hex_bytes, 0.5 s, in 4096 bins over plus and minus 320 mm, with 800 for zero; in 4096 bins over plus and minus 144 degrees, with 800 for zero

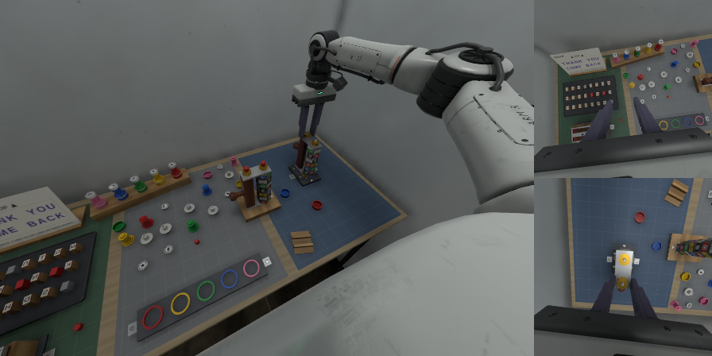R 145 371 554, 0 100 0, -93 0 -36, 34. L -442 223 110, -16 93 34, 91 0 42, 49. Base. Head -25 48. Camera 1358, 0 74 67, 100 0 0

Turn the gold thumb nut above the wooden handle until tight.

8008017FE7FF7FF7FDFF98008008008008008009E4800800800800800
